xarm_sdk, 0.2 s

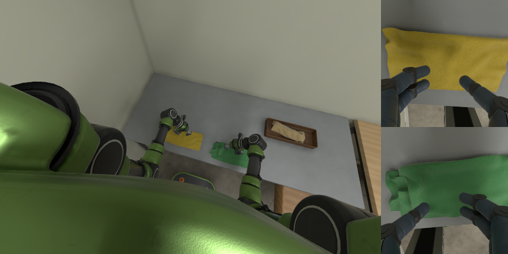R 408 -171 882, 0 0 -100, 1 -100 0, 43, tips 0 -31 146, 12 30 146, -12 30 146. L 422 186 882, 0 -1 -100, 2 -100 1, 43, tips 0 31 146, 12 -29 147, -12 -30 147. Base. Head 18 66. Camera 90 24 1804, 39 12 -91, 31 -95 0
right.set_servo_cartesian([407.6, -171.4, 882.2, 179.8, 0.2, 0.8])
right.set_gripper_position(293)
right.move_thumb(0.0, -30.7, 145.5)
right.move_index(11.5, 29.7, 146.4)
right.move_middle(-11.5, 30.0, 146.5)
left.set_servo_cartesian([422.2, 185.7, 881.5, 179.7, 0.1, 0.9])
left.set_gripper_position(293)
left.move_thumb(0.0, 31.0, 145.6)
left.move_index(11.5, -29.4, 146.7)
left.move_middle(-11.5, -29.6, 146.7)
base.move(0.0, 0.0, 0.0)
head.move(17.8, 65.6)

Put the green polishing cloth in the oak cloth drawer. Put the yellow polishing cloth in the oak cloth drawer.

right.set_servo_cartesian([407.4, -174.4, 881.1, 179.9, 0.2, 0.8])
right.set_gripper_position(297)
right.move_thumb(0.0, -31.0, 145.3)
right.move_index(11.5, 30.3, 146.1)
right.move_middle(-11.5, 30.1, 146.4)
left.set_servo_cartesian([421.9, 182.7, 881.6, 179.8, 0.1, 0.9])
left.set_gripper_position(296)
left.move_thumb(0.0, 30.7, 145.6)
left.move_index(11.5, -29.5, 146.4)
base.move(0.0, -0.3, 0.0)
